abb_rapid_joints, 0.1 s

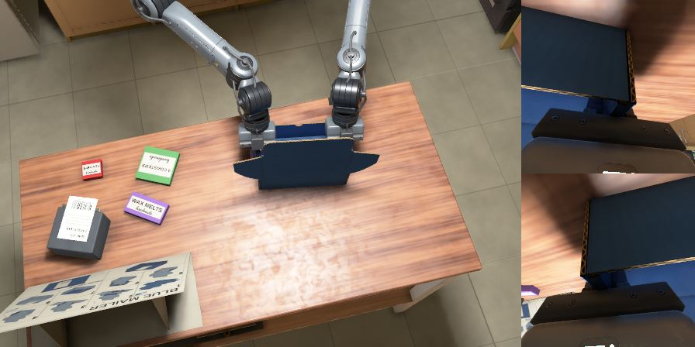R joints 1 8 -40 82 28 -57 27, 456 -111 26, 45 -9 -89, 20 98 0, 14. L joints 4 8 -27 79 -1 -52 18, 499 114 25, 44 -9 -89, 20 98 0, 19. Torso joints 786. Base. Camera 1029 -225 1343, -38 8 -92, 25 97 -2
T_ROB_R: MoveAbsJ [1.3,8.0,-40.4,81.8,28.1,-57.4,26.6], vmax, fine, tool0;
T_ROB_R: g_MoveTo 13.7;
T_ROB_L: MoveAbsJ [3.5,7.6,-26.8,78.6,-1.3,-52.5,18.0], vmax, fine, tool0;
T_ROB_L: g_MoveTo 19.1;
Set_torso [785.7];
Set_base [0.0,0.0,0.0];

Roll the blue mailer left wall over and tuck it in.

T_ROB_R: MoveAbsJ [1.3,8.9,-42.3,83.4,31.2,-57.1,26.1], vmax, fine, tool0;
T_ROB_R: g_MoveTo 35.7;
T_ROB_L: MoveAbsJ [2.8,8.4,-27.3,80.6,-0.1,-51.3,17.7], vmax, fine, tool0;
T_ROB_L: g_MoveTo 36.1;
Set_torso [784.8];
Set_base [-0.1,0.0,0.0];
